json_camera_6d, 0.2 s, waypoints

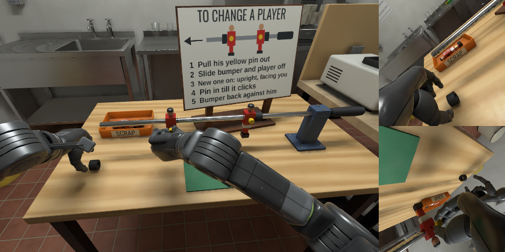R -51 17 506, -10 -51 86, -81 54 23, 6, tips 15 35 124, 24 56 126, 6 55 125, -10 43 56, -22 42 51. L -289 91 518, -2 67 74, 9 74 -67, 33, tips 15 -14 124, 16 -80 126, 7 -43 74, -10 -40 66, -22 -40 59. Camera 437, 0 -81 -59
{"right": {"position": [-0.051, 0.017, 0.506], "rotation": [0.580, 0.671, 0.462, -0.808, 0.543, 0.227], "gripper": 0.006, "thumb": [0.015, 0.035, 0.124], "index": [0.024, 0.056, 0.126], "middle": [0.006, 0.055, 0.125], "ring": [-0.010, 0.043, 0.056], "little": [-0.022, 0.042, 0.051]}, "left": {"position": [-0.289, 0.091, 0.518], "rotation": [0.996, -0.053, 0.078, 0.091, 0.736, -0.671], "gripper": 0.033, "thumb": [0.015, -0.014, 0.124], "index": [0.016, -0.080, 0.126], "middle": [0.007, -0.043, 0.074], "ring": [-0.010, -0.040, 0.066], "little": [-0.022, -0.040, 0.059]}}

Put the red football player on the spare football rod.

{"right": {"position": [-0.051, 0.016, 0.507], "rotation": [0.586, 0.666, 0.462, -0.805, 0.545, 0.234], "gripper": 0.000, "thumb": [0.019, 0.057, 0.116], "index": [0.020, 0.039, 0.118], "middle": [0.006, 0.048, 0.122], "ring": [-0.010, 0.043, 0.056], "little": [-0.022, 0.042, 0.051]}, "left": {"position": [-0.289, 0.090, 0.517], "rotation": [0.996, -0.046, 0.074, 0.084, 0.738, -0.669], "gripper": 0.033, "thumb": [0.015, -0.013, 0.124], "index": [0.016, -0.080, 0.126], "middle": [0.007, -0.043, 0.073], "ring": [-0.010, -0.040, 0.066], "little": [-0.021, -0.039, 0.059]}}
